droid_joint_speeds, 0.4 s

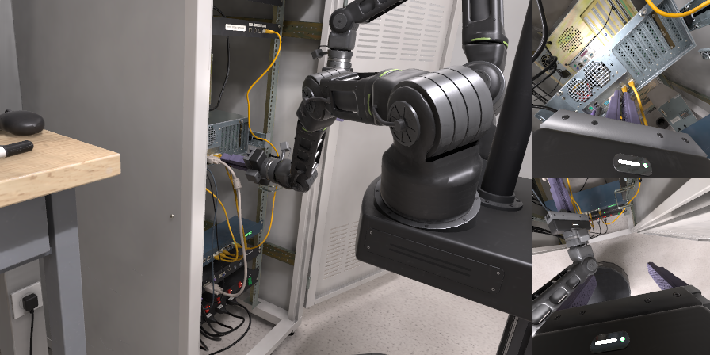R joints 4 6 -4 116 -23 57 5, 427 -300 888, 0 0 -100, 0 -100 0, 110. L joints -34 100 -1 60 37 -71 95, 694 -170 734, 100 0 -4, -3 -59 -80, 7. Torso joints 477. Camera -50 819 1111, 49 -81 -33, -84 -54 8

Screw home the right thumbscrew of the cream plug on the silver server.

[0.00, 0.00, 0.00, 0.00, 0.00, 0.00, 0.00, 0.00, -0.17, 0.07, -0.25, -0.07, 0.24, 0.10, -1.41, 1.00, 0.000]
